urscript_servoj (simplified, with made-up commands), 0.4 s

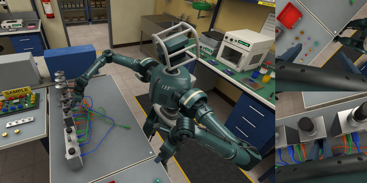R joints 103 58 -114 92 74 -58 49, 581 -364 136, 46 -9 -88, -16 -99 2, 13. L joints 82 83 -51 122 114 -103 -24, 332 316 292, 9 -24 -97, -93 -36 1, 110. Torso joints 456. Base. Camera 662 570 940, -44 -64 -62, -84 54 3
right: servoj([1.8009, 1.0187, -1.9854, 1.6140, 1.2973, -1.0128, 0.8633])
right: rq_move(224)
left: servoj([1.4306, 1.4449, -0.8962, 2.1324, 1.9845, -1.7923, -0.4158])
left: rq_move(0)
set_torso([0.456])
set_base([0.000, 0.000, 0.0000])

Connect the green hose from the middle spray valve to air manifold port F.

right: servoj([1.8078, 1.0197, -1.9808, 1.6171, 1.3036, -1.0264, 0.8610])
right: rq_move(188)
left: servoj([1.4302, 1.4461, -0.8963, 2.1331, 1.9845, -1.7914, -0.4163])
set_base([0.000, 0.000, -0.0005])
